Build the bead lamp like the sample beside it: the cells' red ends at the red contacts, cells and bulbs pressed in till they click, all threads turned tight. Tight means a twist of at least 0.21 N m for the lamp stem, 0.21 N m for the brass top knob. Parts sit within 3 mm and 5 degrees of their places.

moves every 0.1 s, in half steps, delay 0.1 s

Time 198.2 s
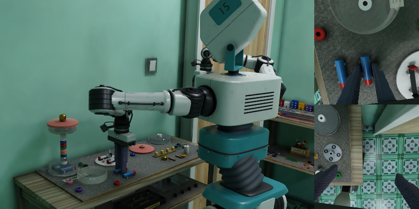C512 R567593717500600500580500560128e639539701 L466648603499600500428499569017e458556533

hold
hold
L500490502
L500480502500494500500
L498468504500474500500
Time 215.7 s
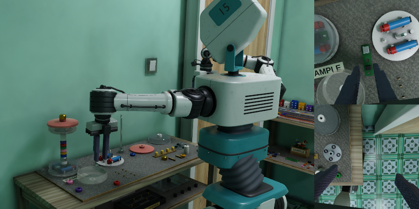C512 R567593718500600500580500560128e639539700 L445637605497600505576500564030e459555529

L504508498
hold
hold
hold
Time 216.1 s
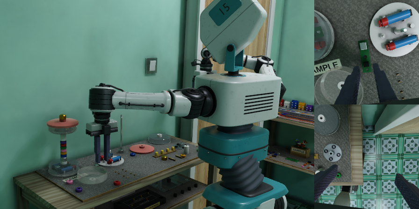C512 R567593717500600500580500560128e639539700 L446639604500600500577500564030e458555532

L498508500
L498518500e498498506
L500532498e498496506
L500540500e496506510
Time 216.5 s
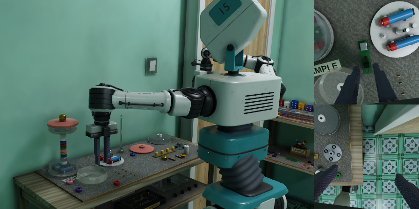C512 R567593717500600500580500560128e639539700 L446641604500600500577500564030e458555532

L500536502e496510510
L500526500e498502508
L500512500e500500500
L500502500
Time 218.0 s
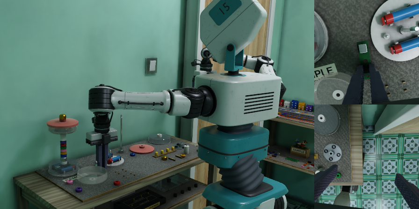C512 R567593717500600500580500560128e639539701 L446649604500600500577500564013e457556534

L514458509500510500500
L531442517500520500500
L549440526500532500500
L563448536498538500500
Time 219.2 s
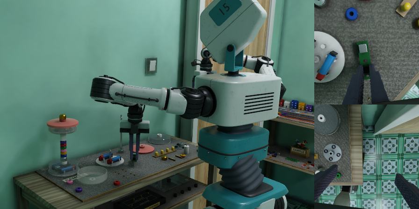C512 R567593717500600500580500560128e639539700 L481643624500600499600500499013e455551558

L508522504
L502514500
hold
hold
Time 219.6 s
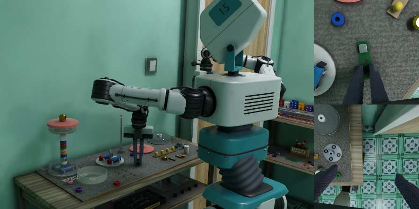C512 R567593717500600500580500560128e639539700 L484648625500600500600500494013e455554561

R512492498 L498500500500500500517
R528480493
R548462488 L498492502500496500500
R565448485 L500482502500490500500
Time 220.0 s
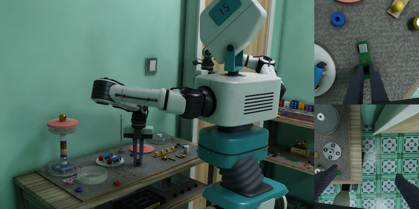C512 R570591717500600500580500560128e641539700 L483649625500600500600500494013e455554561

R573442483 L500470506500470500500
R571444483 L500462510500448500500e502482504
R554460488 L501462514498428500500e502478510
R534476493 L501464518500416500504e505480514
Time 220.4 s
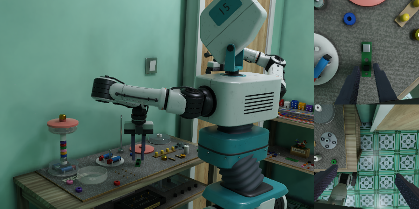C512 R585579713499600500580500560128e654537696 L484642627500600500598500517030e455551561

R516488497 L501466520500414500500
L501468522500412500500
R500500500 L503478524500412500500
L503492528500414500500e505490526
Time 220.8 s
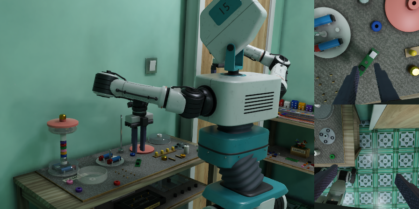C512 R589575712499600500580500560128e657537695 L484635631500600500567500574034e456548564

L501510528500422500500e505496530
L501522524500434500500e503504524
L501524514500458500500e503508518
L500520506500480500500
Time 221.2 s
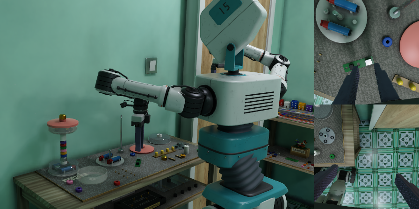C512 R589576712500600500580500560128e657537695 L484636637500600500515500599034e457547570

hold
L500502500
hold
hold
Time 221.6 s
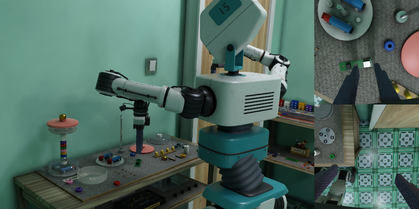C512 R589576712500600500580500560128e657537695 L484638638500600500506500600034e457548572

L498508500502498500500
L498518500
L498532500500498500500
L498540502
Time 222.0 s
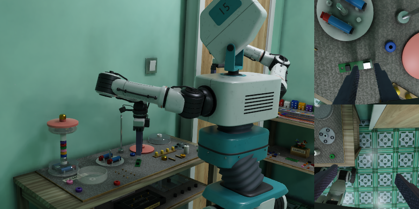C512 R589576712500600500580500560128e657537695 L484641638500600501505499600034e457549571

L500536502
L500526500
L500514500
hold
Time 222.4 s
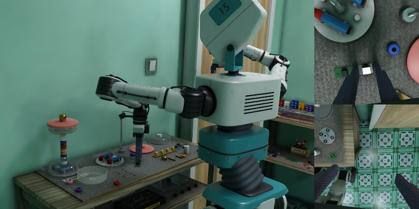C512 R589576712500600500580500560128e657537695 L484648638500600500504500600034e457553573

hold
L500500500500498500466
hold
hold
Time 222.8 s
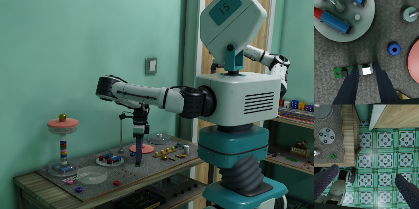C512 R589576712500600500580500560128e657537695 L484649638500600500503500600034e457553573

hold
hold
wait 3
L498490500500502500500
L494480498500504500500
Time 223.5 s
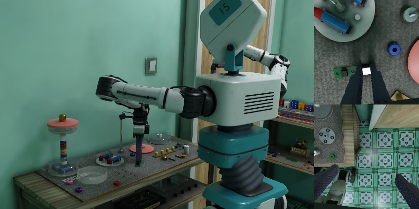C512 R589576712500600500580500560128e657537695 L484648638500600500504500600017e457553573

L478464499500514500500
L458454500500528500500
L436448501500542500500
L418450501498552500500
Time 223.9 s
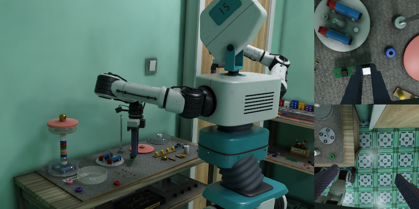C512 R589576712500600500580500560128e657537695 L477640638500600501519499598017e457550570

L412452501498556500500e499484480
L418458501500554500500e499486484
L436474501500542502500
L458494500500530502500
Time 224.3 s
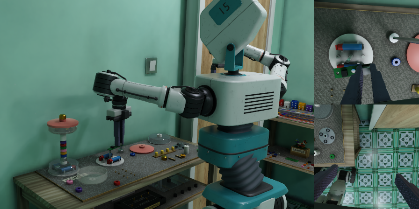C512 R589576712500600500580500560128e657537695 L459630638501600501556499583017e456547564

L478508501500516502500
L494512500
L500510500
hold
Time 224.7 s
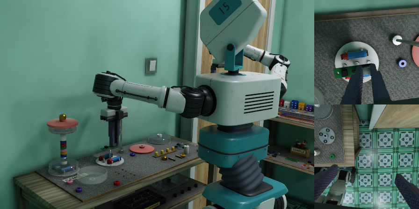C512 R589576712500600500580500560128e657537695 L455631638500600500564500577017e456548564

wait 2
L502500500
L504502500
L504504498
L502504498
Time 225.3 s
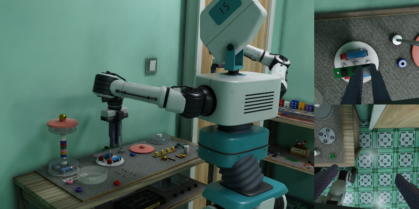C512 R589576712500600500580500560128e657537695 L455632638500600500564500577017e456549564

L500504498
L500504500
L500508500
L500510500
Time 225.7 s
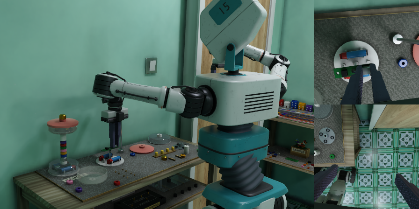C512 R589576712500600500580500560128e657537695 L455633638500600500564500577017e456549564

L500510500
L500508500
hold
hold
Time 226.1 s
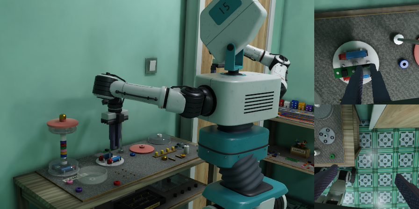C512 R589576712500600500580500560128e657537695 L455635638500600500564500577017e456550564

hold
L500512500
L500526500
L500538500
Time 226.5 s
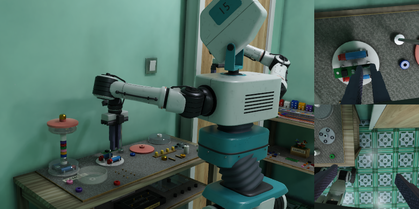C512 R589576712500600500580500560128e657537695 L455637637500600500564500577017e456550564

L500540500500500500510
L500530500500500500508
L500516500
L500506500
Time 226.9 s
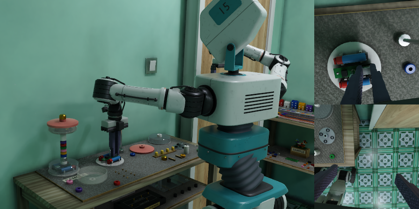C512 R589576712500600500580500560128e657537695 L455644638500600500564500577019e456554566

hold
hold
hold
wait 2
L502488500500502500500
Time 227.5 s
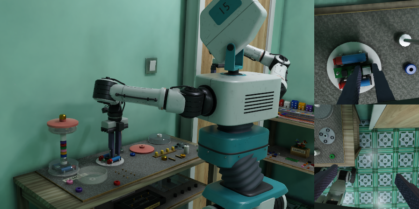C512 R589576712500600500580500560128e657537695 L455644637500600500564500577025e456554566

L504472502502506502500
L512446504506518506500
L520422507510532510500e501464470
L526404509515544513500e503460462
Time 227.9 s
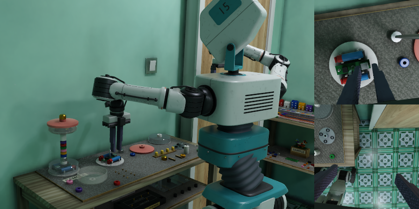C512 R589576712500600500580500560128e657537695 L457636638497600504571499570025e455551564

L533400513517548513519e505462464
L541412526514542509500
L550428542510532506500
L559450564506520504500
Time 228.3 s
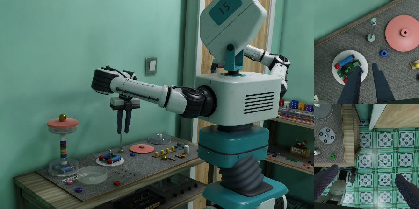C512 R589576712500600500580500560128e657537695 L465615643492598518590500543031e456543557

L563468580504510502500
L563482588502506500500
L560492592502504500500e530482593
L556502596504504500500e536490595
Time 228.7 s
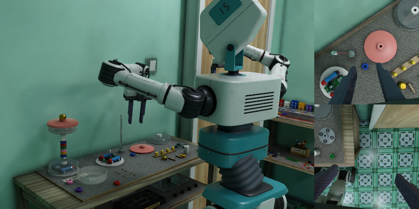C512 R589576712500600500580500560128e657537695 L479608660492598520594500535044e460539573

L552508598e540502593
L548518598502504500500e546512592
L548526596504504500500e550520588
L548536594504504500500e553528582
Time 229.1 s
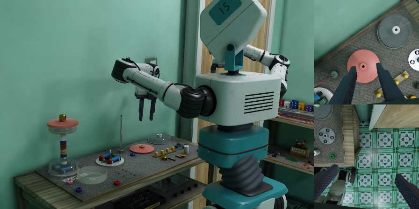C512 R589576712500600500580500560128e657537695 L491611682492597522595500533044e469538594

L546544590e559534578
L546550588504502502500e565538574
L544552588504504502500
L539550579
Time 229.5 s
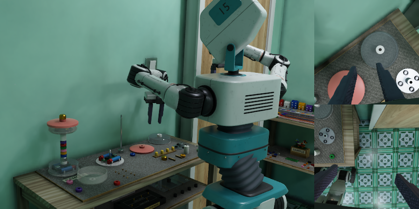C512 R589576712500600500580500560128e657537695 L501621702493597523595500530044e483545613

L533548567504502502500
L520538543504502502500
L507526520
L498512508
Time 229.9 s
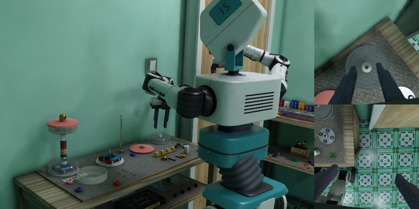C512 R589576712500600500580500560128e657537695 L508630714493597524596500529044e499555624

hold
hold
hold
L496510500
L496520500
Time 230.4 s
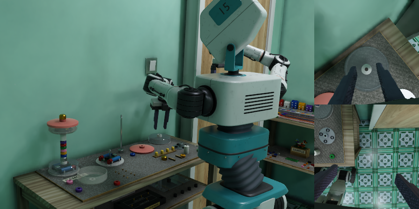C512 R589576712500600500580500560128e657537695 L508631715493597525596500529044e499556625

L498534500
L500542500
L500538500
L500526500
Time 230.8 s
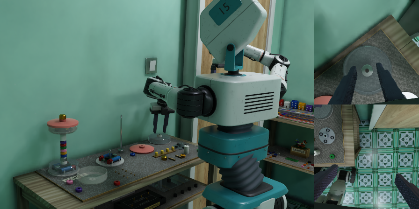C512 R589576712500600500580500560128e657537695 L507638715493597525596500529044e500560625

L500514500
hold
hold
L500502500500500500460
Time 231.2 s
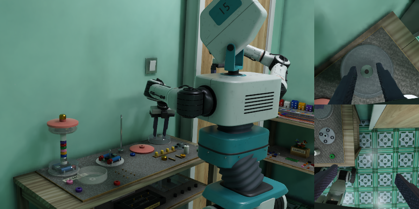C512 R589576712500600500580500560128e657537695 L507641715493597525596500529044e500562625

L500502500500500500460
L500502502500500500460
hold
L500504500500500500468
hold
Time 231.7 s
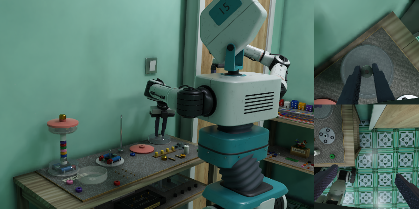C512 R589576712500600500580500560128e657537695 L507641715492597525596500529025e501562625

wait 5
L498494498
L496484492
L485470471500498500500
L474464445500494500500
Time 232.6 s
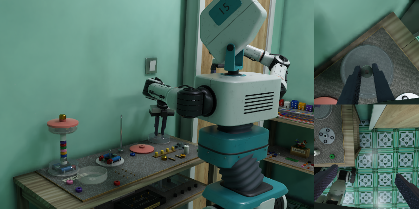C512 R589576713500600500580500560128e657537695 L507639713492597525596500529025e499561625

L459468422500490498500
L452474404498490498500
L448478396498490498500
L448478394498488500500e429462417
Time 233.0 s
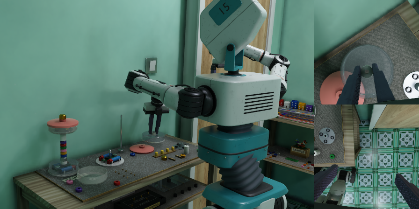C512 R589576712500600500580500560128e657537695 L498632695491596525594500535025e481551612

L448478394498488500500e439464412
L448478396498488500500e446468408
L448480396498488500500
L448478394498488500500
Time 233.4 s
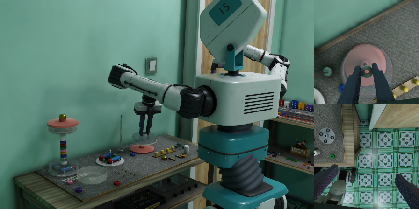C512 R589576712500600500580500560128e657537695 L486628672489596525590500543025e466544592

L448478394498488498500
L444480396498488500500
L436482404496488500500
L427484417498490500500e488506400
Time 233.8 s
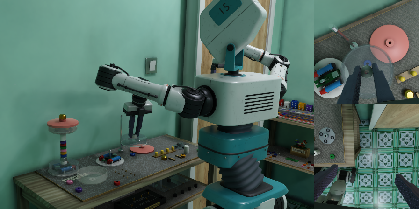C512 R589576712500600500580500560128e657537695 L474623649487596523586499551025e458542568

L413488429498490500500e494510410
L408492444498488500500e499512430
L420504459498490500500
L443514472498494502500
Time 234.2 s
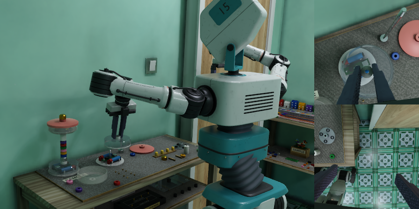C512 R589576712500600500580500560128e657537695 L456621635486597522581499558025e456544548

L469518485500496502500
L490516494
hold
L500502502
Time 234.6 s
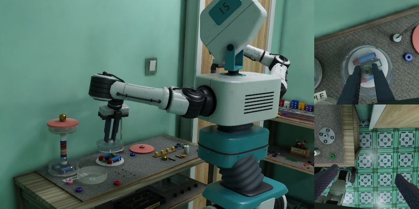C512 R589576712500600500580500560128e657537695 L450624632485597521580500560025e456547544

hold
hold
L500502500
L500508502
L500522502
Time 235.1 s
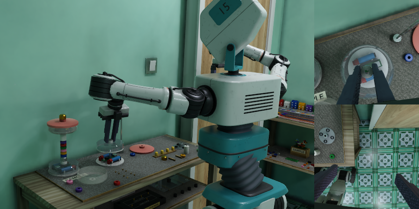C512 R589576712500600500580500560128e657537695 L450625632485597521580500560025e456547544

L500536502
L498538500
L500534500
L500524500
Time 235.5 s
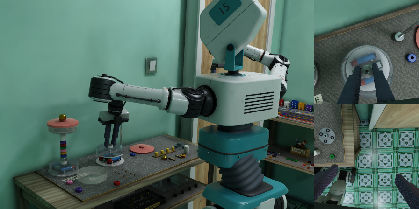C512 R589576712500600500580500560128e657537695 L450631633485597521580500560025e456549546

L500514500
hold
hold
L500500500
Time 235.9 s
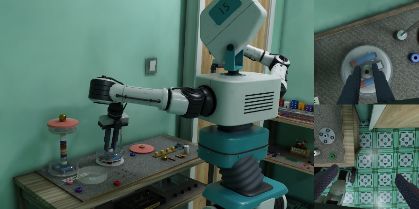C512 R589576712500600500580500560128e657537695 L450635633485597521580500560025e455550546

hold
L500502500
L500510500
L500520500500500500511
L500522500
L500522500
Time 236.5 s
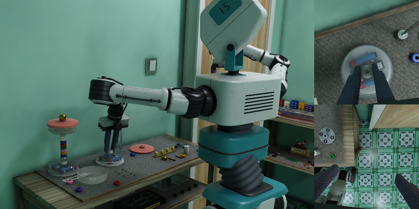C512 R590575712500600500580500560128e657537695 L450637633484596521580500560025e455551547

L500524498
hold
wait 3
L500518498
L500514498e500496506
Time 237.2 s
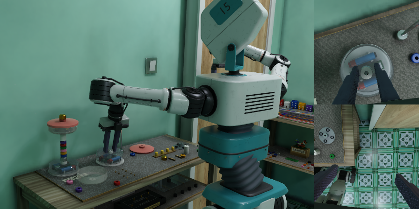C512 R590576712500600500580500560128e657537695 L450637633484596522580500560034e455551547

L500508498
L500502498
L498496498
L498494498
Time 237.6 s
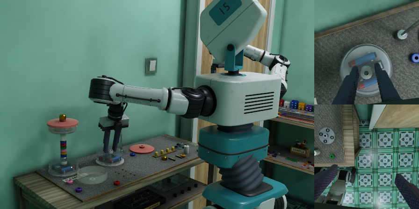C512 R589576712500600500580500560128e657537695 L450637633485597521580500560036e455550547

L500494500
hold
hold
hold
L500488502498500500500
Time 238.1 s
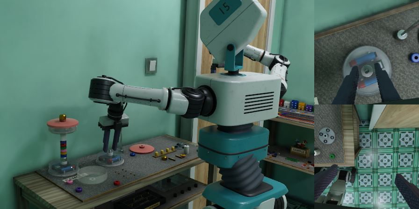C512 R589576712500600500580500560128e657537695 L450636633485597521580500560036e456550547

L502474504
L505448514496496496500
L509424524494494494500
L511408534492492492500
